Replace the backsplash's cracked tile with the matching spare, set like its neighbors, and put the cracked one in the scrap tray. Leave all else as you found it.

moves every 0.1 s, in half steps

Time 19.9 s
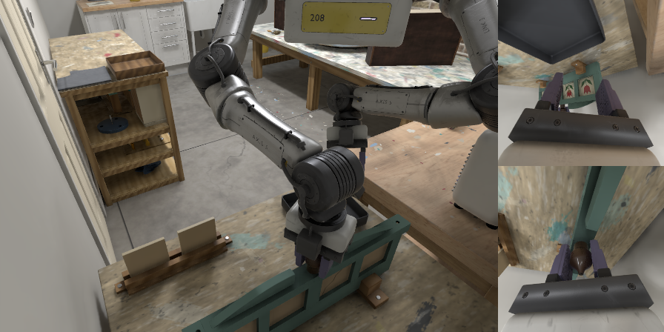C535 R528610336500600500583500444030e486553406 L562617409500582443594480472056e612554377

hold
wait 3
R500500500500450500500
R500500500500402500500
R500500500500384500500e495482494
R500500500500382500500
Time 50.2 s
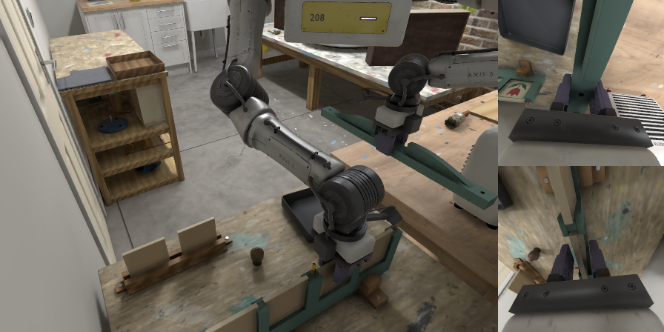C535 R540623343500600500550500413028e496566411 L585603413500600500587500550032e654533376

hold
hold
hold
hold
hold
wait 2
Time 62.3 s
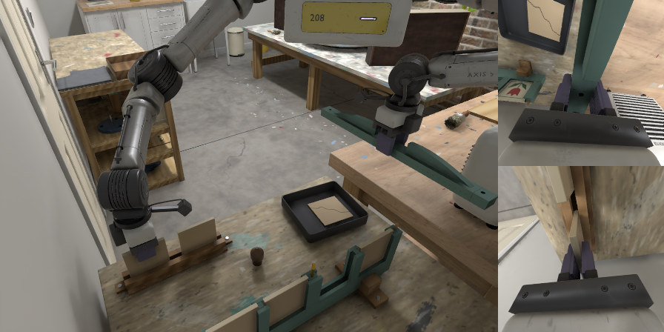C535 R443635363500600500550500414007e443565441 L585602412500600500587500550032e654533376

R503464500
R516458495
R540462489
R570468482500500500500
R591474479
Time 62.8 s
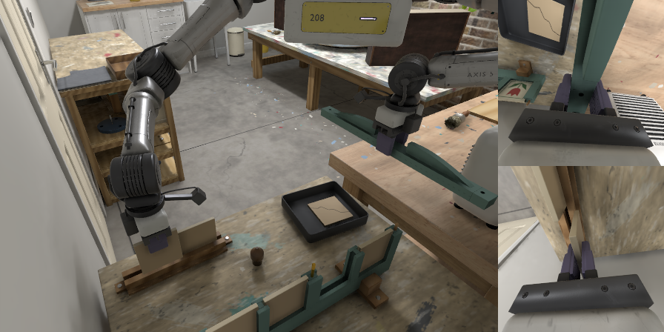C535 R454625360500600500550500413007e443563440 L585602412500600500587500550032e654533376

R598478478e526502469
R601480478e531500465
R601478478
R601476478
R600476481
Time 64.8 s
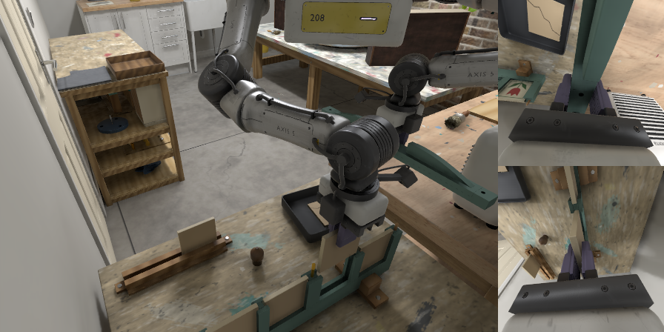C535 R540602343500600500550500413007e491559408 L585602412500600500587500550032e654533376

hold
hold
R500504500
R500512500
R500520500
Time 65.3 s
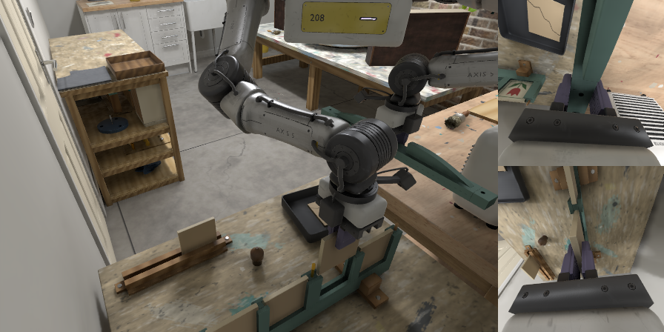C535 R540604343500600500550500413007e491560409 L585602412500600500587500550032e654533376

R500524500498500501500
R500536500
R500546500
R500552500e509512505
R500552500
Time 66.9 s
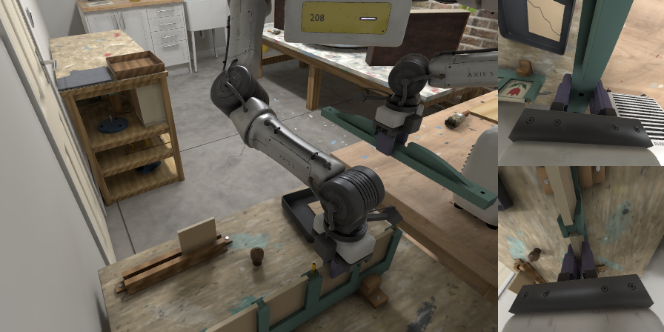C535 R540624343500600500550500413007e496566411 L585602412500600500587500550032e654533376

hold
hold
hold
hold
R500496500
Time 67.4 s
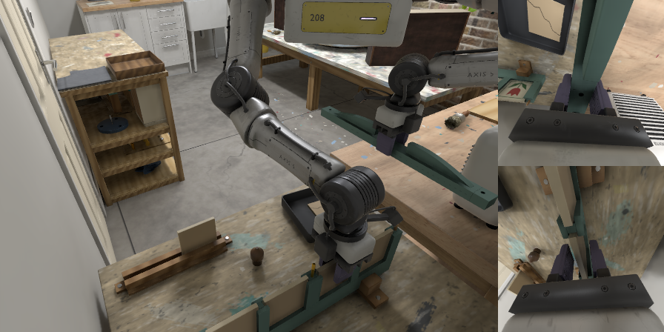C535 R540624343500600500550500413029e496566412 L585602412500600500587500550032e654533376

R500478500
R498456501500498500527 L499498498500502500500
R493442511 L488500484500510500500
R483442524500496500500 L475500466500520500500
R460466550500488500500e425506522 L459500446500532500500
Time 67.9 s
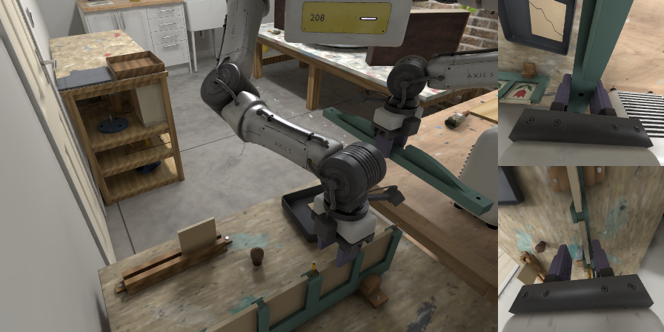C535 R538613346500600499551500414040e489565412 L582603409500600500590500543032e653531375

R441496570502478499500e403516539 L445500428498542501500
R421520571503466500500 L438500419498548501500
R412534560503458500500 L437500415500552500500e447468481
R417550546500458500500 L436498413500552500500e441472483
R422568540500460500500 L436498413498552501500e446480487
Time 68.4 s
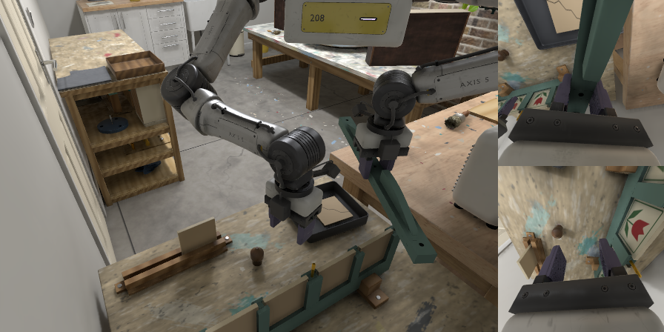C535 R518618362500600499575500434056e465569424 L566603387500600501600500498032e639524371

R432578537502464499500 L438500416498552501500e441490491
R442578533502468499500 L437500415498552501500e440492492
R456562522500474500500 L436500413498552501500
R471542515498484501500 L438500413497552500500
R485520507500492500500 L440500415497552500500
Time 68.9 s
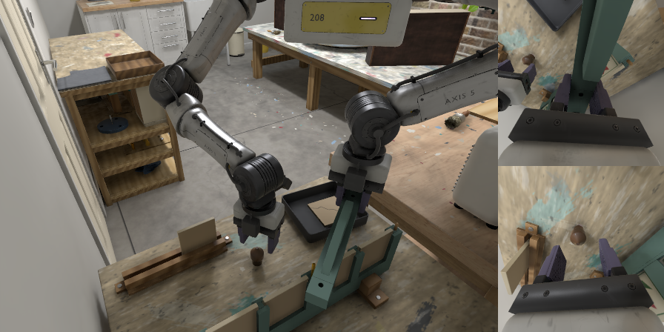C535 R504635370500600500590500456056e456572434 L549603364500600500587500451032e623523369

L437500415498552501500
L437502415500552500500
L439502418500550500500e418520509
L448506432498540501500e425522512
L459510446497528500500e438522516
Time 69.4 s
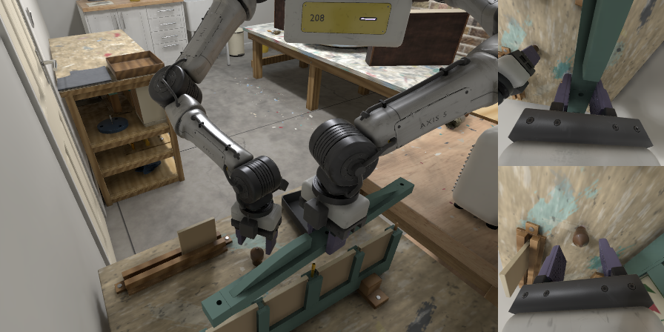C535 R504636370500600500591500458056e456572434 L532604342499600501556501417032e603528371

L473518463497516500500e450524514
L481522477e464522513
L491516489
hold
hold
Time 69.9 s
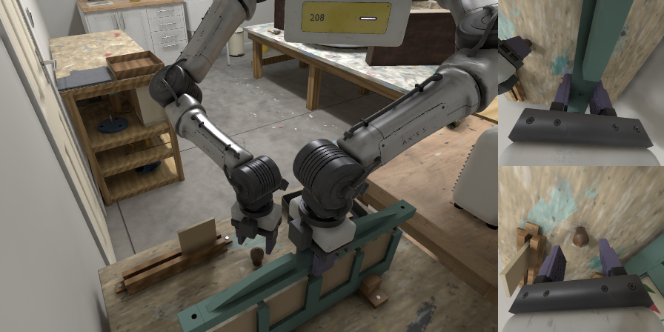C535 R504636370500600500590500457056e456572434 L527608337499600500550500413032e594533374

hold
R500516500 L500504500
R500534500 L502510499
R501546502 L500514500
R500548500 L500516500
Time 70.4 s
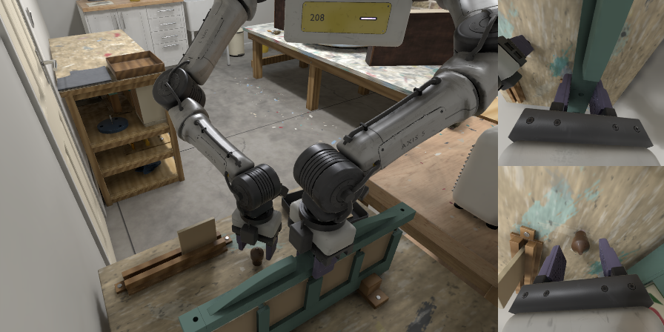C535 R504642370501600500590500457056e458574435 L528610336500600500550500413032e594534374

R499544498 L500518500
R500534500 L500522500
R500520500 L502522499
L500522500
L500520500
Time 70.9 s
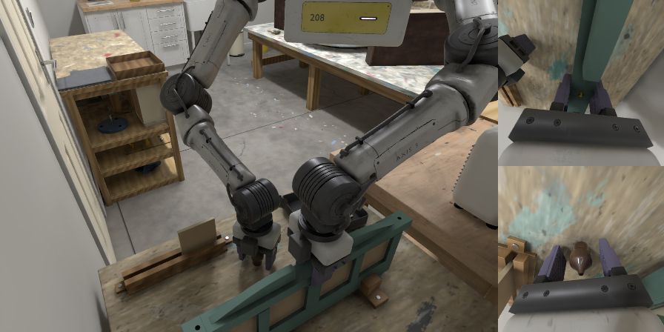C535 R504650370500600500590500457056e462577435 L528616336500600500550500413032e592539376

L500516500
L500508500
hold
R500500500500500500460
R500500500500500500460
R500500500500500500460
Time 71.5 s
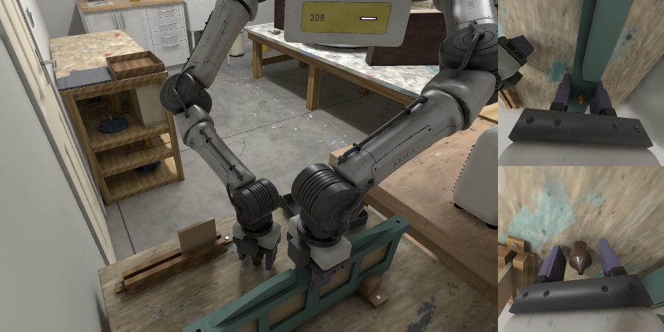C535 R504650370500600500590500457056e462577435 L528618337500600500550500413032e592540376

hold
R500500500500500500460
R500500500500500500460
R500500500500500500466
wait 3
L500502500500500500524
hold
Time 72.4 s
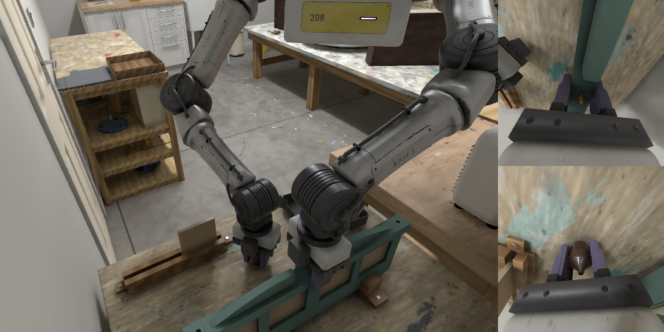C535 R504650370500600500590500457030e462577435 L528618337500600500550500413032e592540376

hold
hold
hold
hold
hold
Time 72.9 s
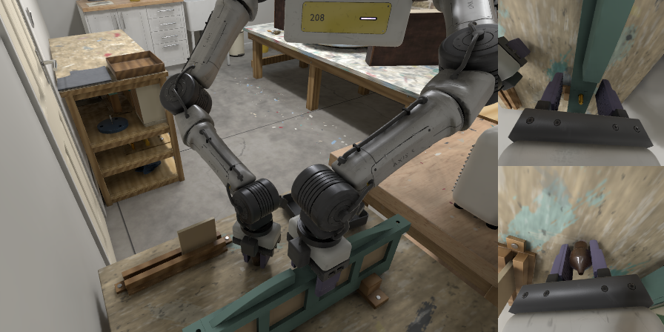C535 R504650370500600500590500457030e462577435 L528619337500600500550500413056e592540376

hold
L500488500
L500468500
L505446503e525458483
L514434514500498500500e537444476
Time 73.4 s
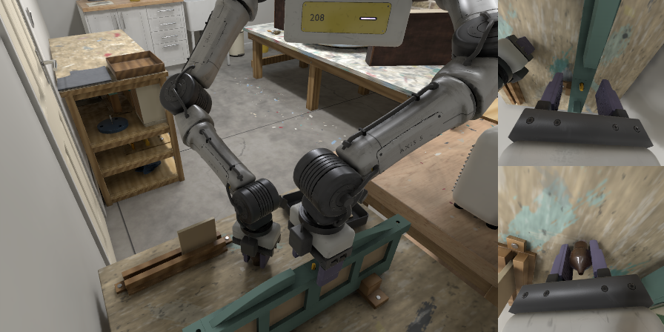C535 R504650370500600500590500457030e462577435 L528610337499600500550500413056e594536374

R502488499 L533446532500492500500
R503468500500498500500 L556474560502486499500
R508446494500478500500 L572494578502484499500
R513430482500446500500e486458470 L576500582500484500500
R522416467500416500500e492444455 L575502581500484500500
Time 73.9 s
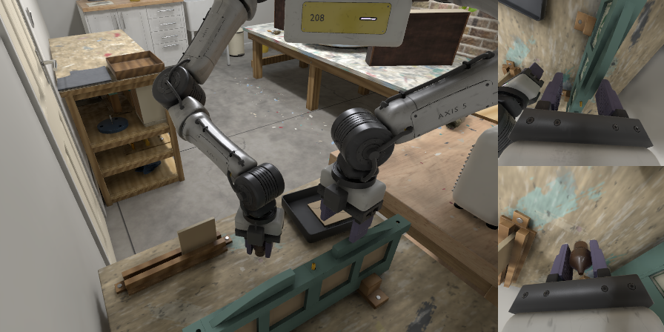C535 R506637367500600500599500484030e459572432 L545605355500600499561499420056e616525369

R528408462500398500500e500440449 L572502581500482500500
R531412462501390502500 L567506587497480502500
R530424463501388502500 L558512592490478503500e552496504
R527436466500390500500 L544520593480476503500e528504503
R525446467500388500500 L528524596472474507500
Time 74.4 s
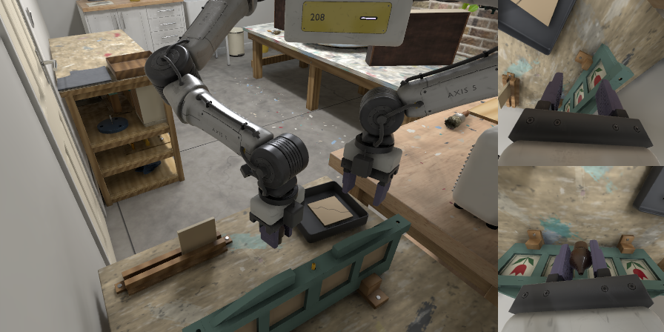C535 R514616357500600500565500576030e461557419 L560608379498599487575493435056e631523369

R523454468500388500500 L513528597465470508500
R528454468500388500500 L505532596461468508500
R523458468500388500500 L498532594458470511500
R523464468500388500500e527460470 L498530591458470511500e421598522
R523476468500388500500 L497524577465474510500e423586528
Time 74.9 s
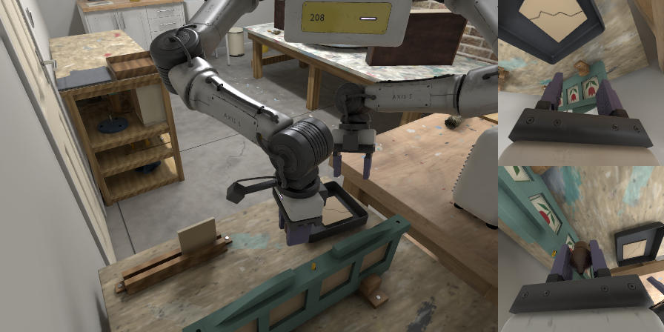C535 R521605349500600500465500594030e467546410 L561616404498587451591482463056e619543373

R519488467500388500500 L498516555475482507500e442564526
R519498467499388498500 L501508530484488503500
R521504468499386498500 L502504512
R519506469498388501500
R516504469498392501500
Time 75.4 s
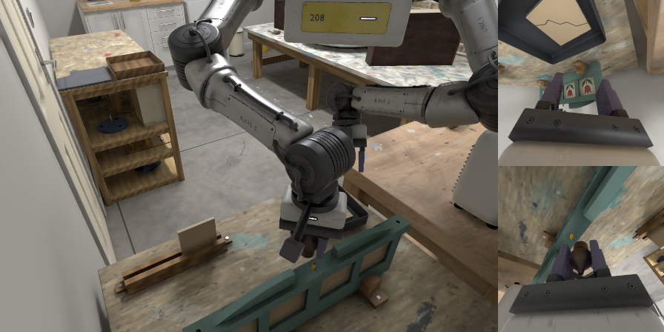C535 R526605340500600500401500516030e477543405 L561617410500582443594480472056e610553377

R514504473500410500500
R511502481500436500500
R505502491500462500500
R502500496500484500500
R500500500
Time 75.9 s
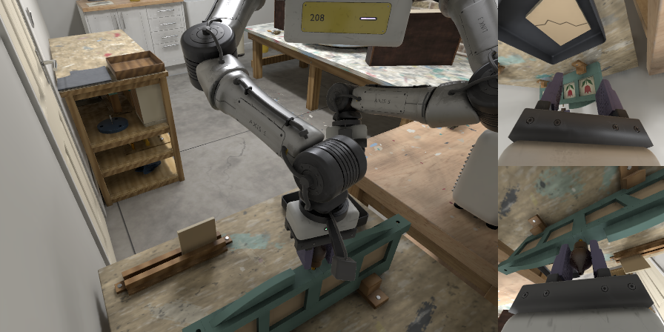C535 R528606336500600500403500474030e484542403 L561617410500582443594480472056e610553377

hold
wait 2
R500506500
R500512500
R500516500
R500514500e503500500
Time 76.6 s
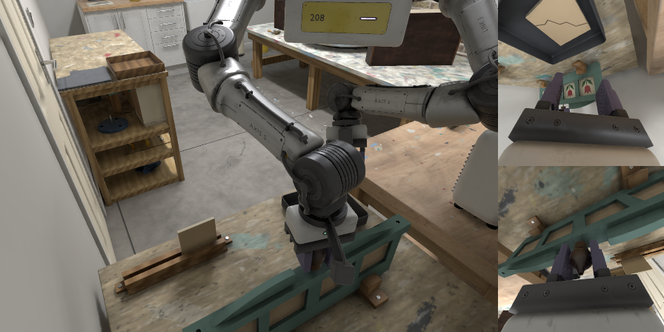C535 R527608336500600500403500474030e484543403 L561617410500582443594480472056e610553377

R500512500
R500510500
hold
R500504500
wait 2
R500504500500548500500
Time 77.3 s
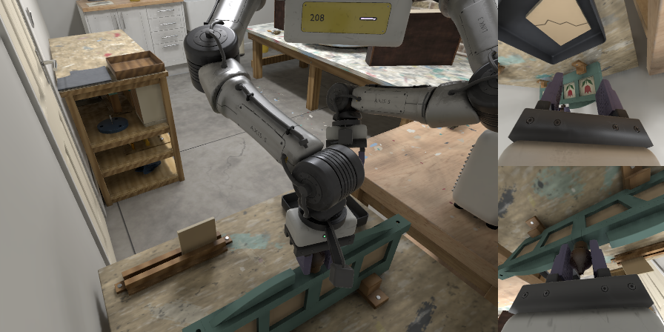C535 R528610337500600500403500474030e485543403 L561617410500582443594480472056e610553377

R500504500500598500500
R500504500500618500500
R500504500500620500500e501506502
R500504500500618500500
R500504500500620500500
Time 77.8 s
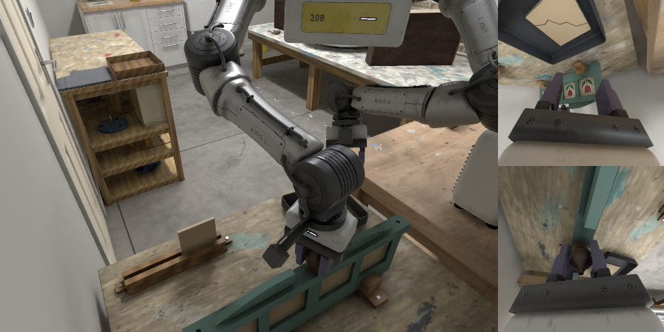C535 R528610337500600500427500568030e485545404 L561617410500582443594480472056e610553377

R500504500500620500500
R500504500500620500500e501506502
R500504500500620500500
R500502500500620500500
R500502500500620500500
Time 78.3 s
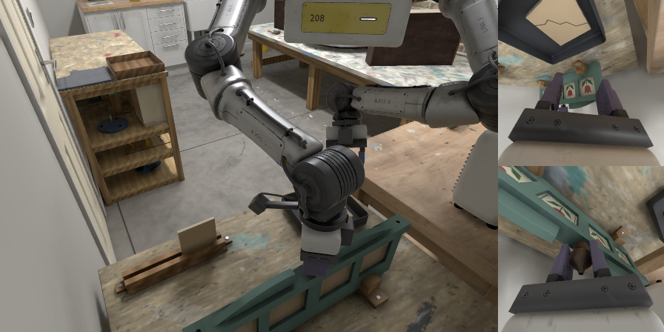C535 R528610336500600500529500596030e485548404 L561617410500582443594480472056e610553377

R500502500500620500500
R500502500498620501500e502508503
R500502500500618500500
R500502500500618500500
R500502500500618500500e502510503
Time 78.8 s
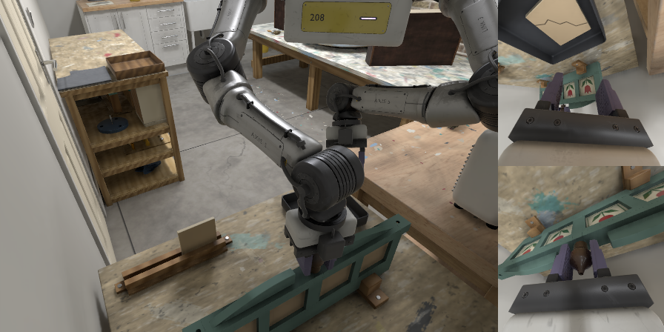C535 R528610336500600500599500516030e486551406 L561617410500582443594480472056e610553377

R500502500500618500500
R500502500500618500500
R500502500500618500500
R500502500500618500500e504510502
R500500500500618500500
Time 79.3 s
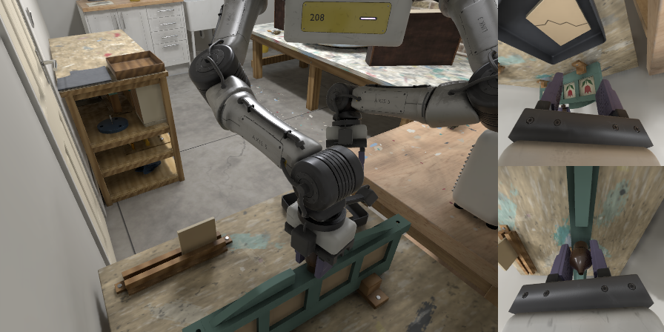C535 R527610336500600500558500418030e487554407 L561617410500582443594480472056e610553377

R500500500500618500500
R500500500500620500500
R500500500502618499500e508512504
R500500500502618499500
R500500500500610500510
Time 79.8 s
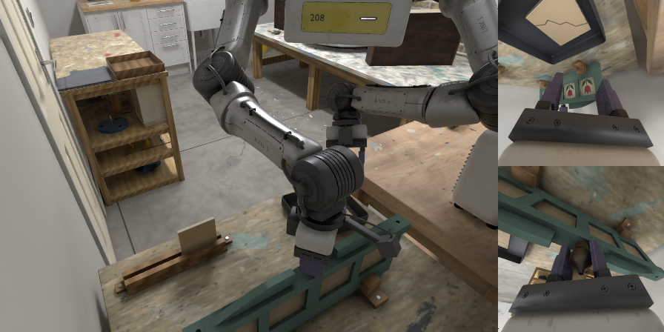C535 R527610336500600500452500412030e489558408 L561617410500582443594480472056e610553377

R500500500500570500500
hold
hold
R501500502502492499500
R502500499502450499500
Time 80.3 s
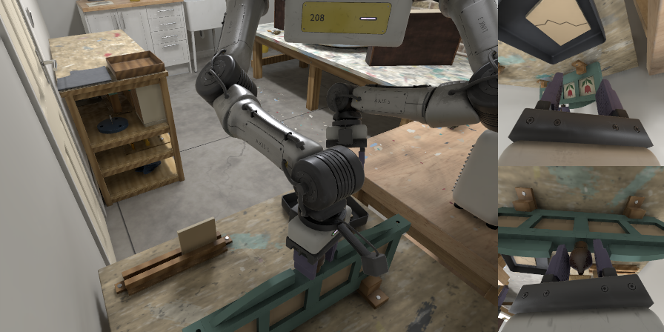C535 R528610337500600500429500429040e489560409 L561617410500582443594480472056e610553377

R502500499500406500500e491482492
R500500500498386501500
R497500500500382500500
R500500500500382500500
R500500500500382500500
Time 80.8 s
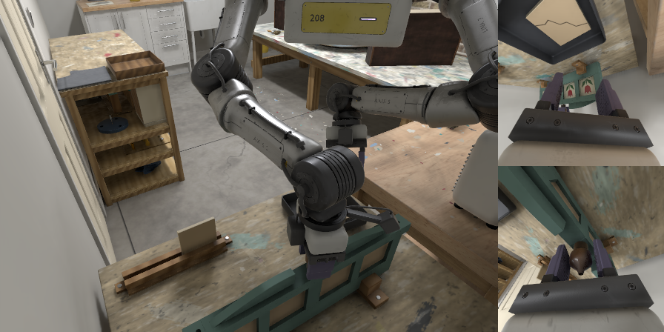C535 R528610336500600500522500402040e487556407 L561617410500582443594480472056e610553377

R500500500500382500500e494482492
R500500500500382500500
R500498500500382500500
R500500500500382500500
R500500500500382500500e498484491
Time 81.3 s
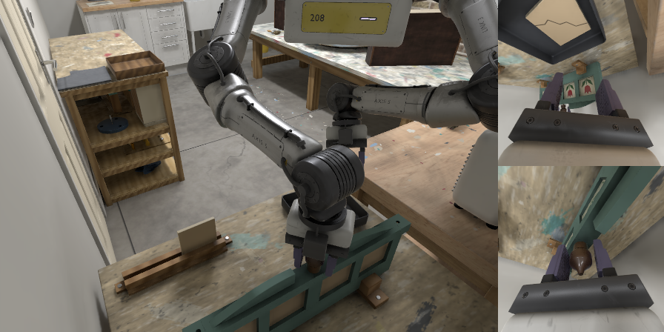C535 R528610336500600499597500477040e486552406 L561617410500582443594480472056e610553377

R500500500501382502500
R500500500500382500500
R500500500500382500500
R500500500500382500500 L500500500
R500500500500382500500e498484494
